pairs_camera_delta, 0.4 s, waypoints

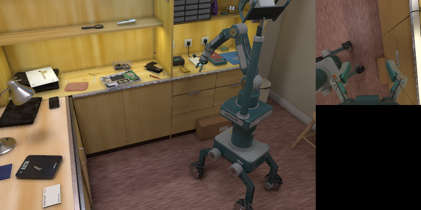R 338 -299 2203, -40 81 43, -23 -54 81, 65. Base. Camera 1141, -2 -83 -56

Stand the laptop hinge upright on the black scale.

position x=+1 y=+0 z=+0 rotation rx=-0.1 ry=-0.1 rz=+0.0 | base forward=+18 left=-94 turn_left=-2.1
